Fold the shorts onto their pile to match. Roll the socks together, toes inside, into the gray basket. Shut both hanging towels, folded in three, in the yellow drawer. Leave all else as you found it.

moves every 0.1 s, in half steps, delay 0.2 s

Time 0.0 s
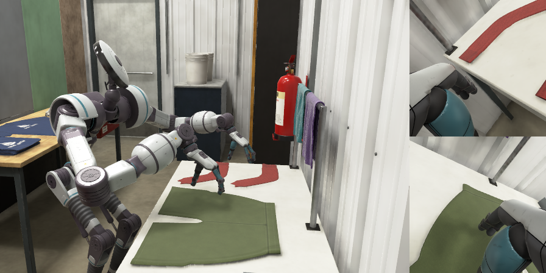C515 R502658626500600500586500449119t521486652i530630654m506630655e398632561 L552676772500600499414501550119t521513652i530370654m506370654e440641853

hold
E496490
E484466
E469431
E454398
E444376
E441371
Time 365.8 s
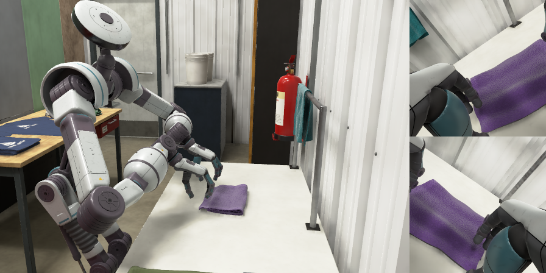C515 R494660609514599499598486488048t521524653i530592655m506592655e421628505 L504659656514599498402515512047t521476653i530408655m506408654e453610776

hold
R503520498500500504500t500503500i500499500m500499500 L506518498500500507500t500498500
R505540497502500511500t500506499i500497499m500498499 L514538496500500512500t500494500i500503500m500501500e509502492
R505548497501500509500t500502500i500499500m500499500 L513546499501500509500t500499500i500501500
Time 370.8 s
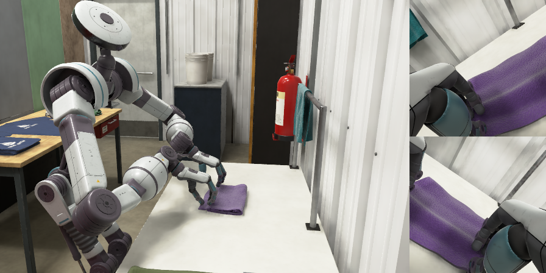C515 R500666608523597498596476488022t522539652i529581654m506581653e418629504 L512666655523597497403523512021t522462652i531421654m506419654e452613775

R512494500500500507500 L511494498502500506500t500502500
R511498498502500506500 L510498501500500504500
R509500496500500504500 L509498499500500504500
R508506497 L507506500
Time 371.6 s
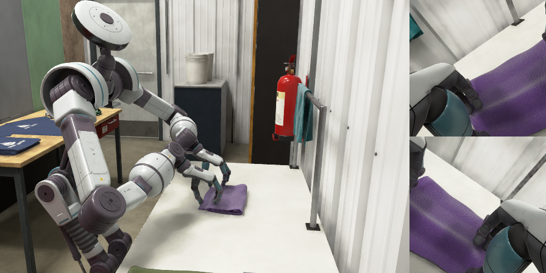C515 R503666608517599498598483488042t521527653i530589654m506589654e422628505 L514666655516599498402517513042t522473653i530411655m506411655e455612774

R498516501i500501500 L497516499t500499500i500501500m500501500
R500508500t500502500i500498500m500498500 L500510500t500498500i500502500
R504508500t501506500i499497500 L504510500499500498500t501494499i500505499m500503499
R506508498501500497500t502516497i499490498m500494498 L507510500t501486497i500510498m500505498
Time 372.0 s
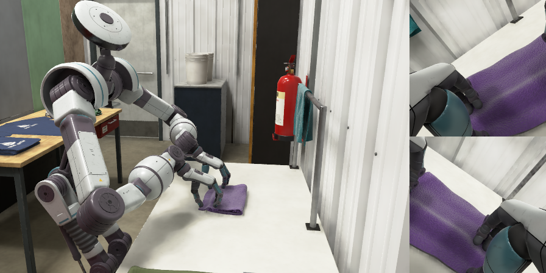C515 R503669608517599498598483488042t521527653i530590654m506590654e421629506 L514669655517599498402517513041t521472653i530411655m506411655e454612774

R508508497500500496500t503527493i499483496m500490497 L507508500500500496500t502478495i500514497m500508498
R506506498498500494500t503529491i500481495m500489497 L507506500500500496500t503474492i499517495m500509497
R504502500498500494500i500485496m500491498 L504504500498500494500t502479493i499515495m500509498
R504502500501500497500t501512496i500489497m500492499 L503502501t502485495i500513496m500508499
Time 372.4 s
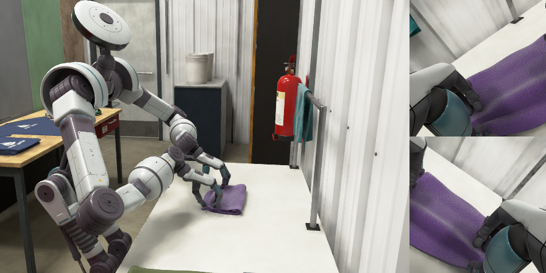C515 R504670608517598498598482488026t522538651i529583653m506585653e420630506 L515669655517598497402518513026t522463651i530417654m506415653e454613773

R506500498501500502500t500509497i500490498 L506502501500500500500t501491498i500509498
R509498499502500506500t500511496i500488497m500495500 L507500500500500504500t501489496i500512497m500505499
R509500499501500509500t500510497i500489497e515490502 L509500499503500508500t500490497m500504500
R511500498501500509500t500511497i500488497m500496500e517490501 L509500499503500508500t500489497i500512497m500504500
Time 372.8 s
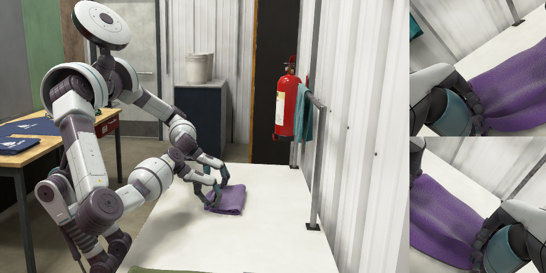C515 R505670608520598498597480488001t524553648i529574652m506574651e420630506 L516669655520598497403521513000t524447648i530427652m506426651e453613774

R511498498501500509500t499510497i500489497e515490502 L509500499502500511500t500490497i500511497
R509500499500500512500t500514494i500486495m500496499 L509502499500498512500t501485494i500515495m500505499
R509498499500500512500t500514495i499487496m500496499 L512500500501498513500t501487495i499514495
R509500499501500509500t501519492i499483494m500495499 L512502500502500511500t501482492i499517494m500506498
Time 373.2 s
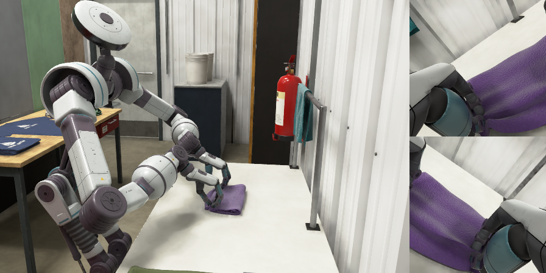C515 R506669607514599499598486488000t524552649i530573653m506571652e423628506 L517669654515599498402515513000t524447649i530428653m506429652e456612773

R509500499501500502500t501520492i499482494 L509500499t501481492
R506502498501500497500t501522490i500481492m500495498 L506502501499500498500t502479491i500518493m501505498
R504502500500500496500t501523490i500480492m500495498 L506502501500500496500t502478491i500518493
L504502500500500496500i499519492m500505498
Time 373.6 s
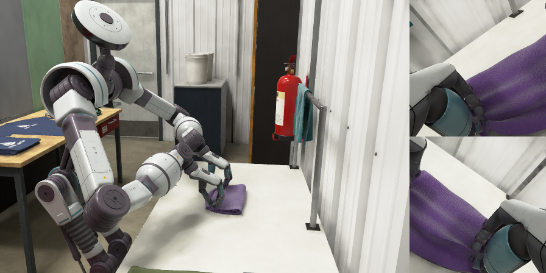C515 R508669607509600499599491488000t524553650i529573654m506567652e425627506 L519669654508600499401509513000t523447649i529429653m506432651e458611771

Rm501495498 Lt501478490m500506498
R502504499t501523490i498480492 L503504501t502477490i499520492
hold
Ri499479492 Li501521492
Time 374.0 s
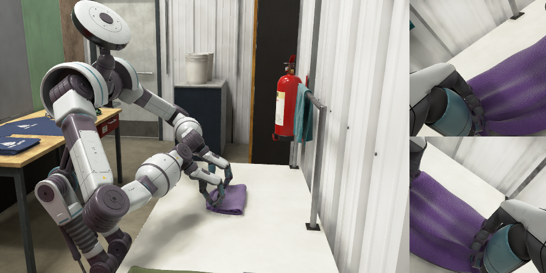C515 R508669607511599499599489488000t524553650i531572654m506566651e425627506 L519668654511599498401511513000t523447650i528429654m506433651e457611771

Rt502523489m500494498 Lt503476489m500506497
Rt502524489 Lm500507498
R502500499499500498500 L500500500i500521491
R503484501i499478491m500494497 L502486499501500497500t502475489
R504468500500500496500 L504470500500500496500i499522491m501506497e507488503
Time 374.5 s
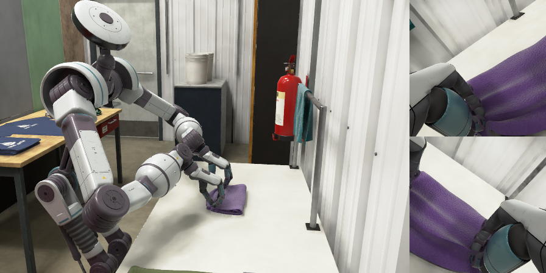C515 R509669607511599499599489488000t524553651i530572654m506566652e425627506 L519668654511599498401511513000t524447651i530429654m506434652e457611772

R509454499i498478491 L509456499500500496500i497521491e512482504
R513452499500500496500t501525488 L512450500t501474488m501507497e515480502
R521450499 L518452498t502474488e515484498
R524452497 L524452497i498521491e518482495
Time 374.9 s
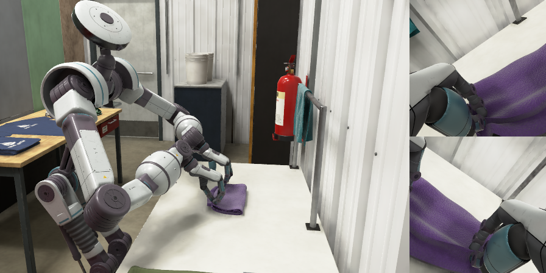C515 R509663607513599499598487488000t524553651i532571654m506565652e426626506 L520663654513599498402513513000t524447651i533432654m506435652e459609772

R527458497 L527460497i499522491e520484494
R524466497 L524468497t504474488e517488494
R515480498 L515480498e509494496
L506490498499500498500t502473487m500507496e503496498
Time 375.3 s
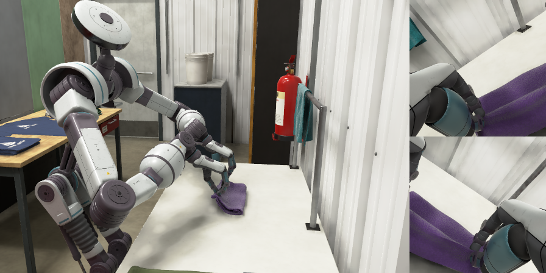C515 R514654607514599498598486488000t524553651i531571654m506565652e431623506 L525654654513599498402514513000t522446651i530431654m506436652e462606771

Lm500508496
hold
Lt503475488
hold
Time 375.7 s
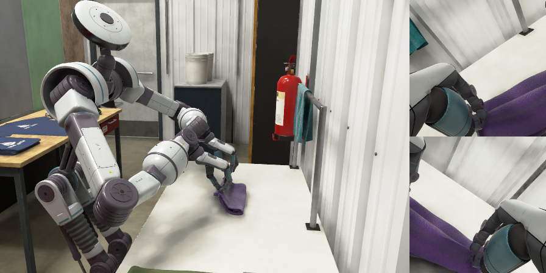C515 R516651606514599498598486488000t524553651i531571654m506565652e432622507 L526651653514599498402514512000t522445651i533436654m506435652e463605771

hold
R496510500 L497504499
R489522502501500502500 L496506500
R482534505e487508499 L493512500
R479540504499500503500 L490512499
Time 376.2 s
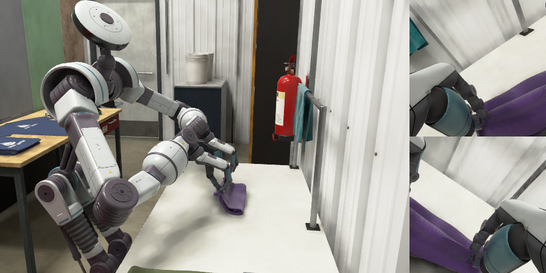C515 R516652606514599498598486488000t524553651i531571654m506565652e432623507 L526651653514599498402514512000t522445651i533435654m506435652e463605771

R477544505499500503500 L489516498
R477546505500500504500 L489514498
R479542504 L490514499
R483534504m501495498 L491512501
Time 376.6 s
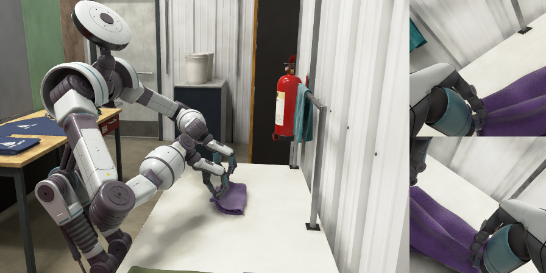C515 R512660607512599498599488488000t524553651i531571654m506565652e429625507 L525654653514599498402514512000t522445651i533435654m506435652e462606771

R488520503t501519492i498483493m501497499 L496508500
R494506502501500497500t499506498i499491497m500502501
R496498500500500496500t498490502i499502500m500509502 L500500500
R497498499500500496500t498491502i499499500m500507502
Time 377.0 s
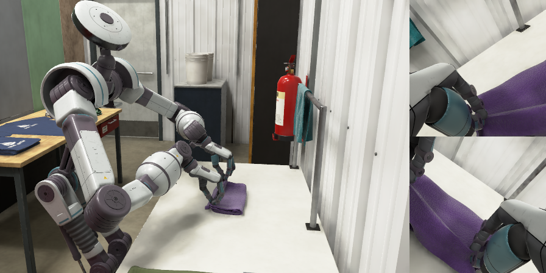C515 R508666608511599499599489488000t524553651i531571654m506564652e425628507 L523656653514599498402514512000t522445651i533435654m506435652e461608771

R497496499500500496500t498487502i499503500m500509502
R496498500500500496500t499494501i500502500m500503501
R497496502500500496500t500495500i500505500m500504500e500496496
R497496502500500496500t501499500i500501500m500501500
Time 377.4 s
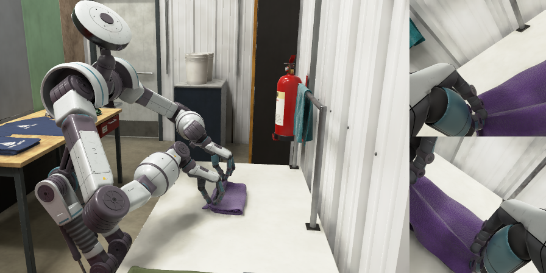C515 R508666608514599498598486488009t521544653i530572654m506573654e424628507 L523656653514599498402514512000t522445651i533435654m506435652e461608771

R498496501500500496500t501497500i500504500m500504500
R496498500500500496500t500499500i500501500m500502500
R496496500498500494500t500496500i500505500m500504500
R496496500498500494500t500498500i500501500m500501500
